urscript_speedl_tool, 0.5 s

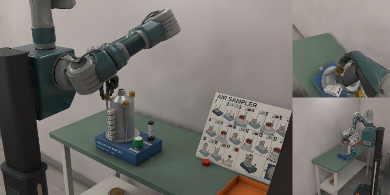R -183 512 1408, 0 100 0, 37 0 93, 38, tips 15 20 124, 23 73 125, 6 73 125, -10 40 66, -22 39 59. Base. Camera 772, 0 35 94, 100 1 0

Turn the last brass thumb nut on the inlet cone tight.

speedl(in_tool([0.000, -0.001, 0.000, -0.01, -0.01, -0.79]), a=5)
rq_move(205)
set_thumb([0.002, 0.038, -0.008])
set_index([-0.002, -0.021, -0.004])
set_middle([0.000, -0.022, -0.006])
set_ring([0.000, -0.001, -0.003])
set_little([0.002, 0.000, -0.002])
set_base([0.000, 0.000, 0.000])
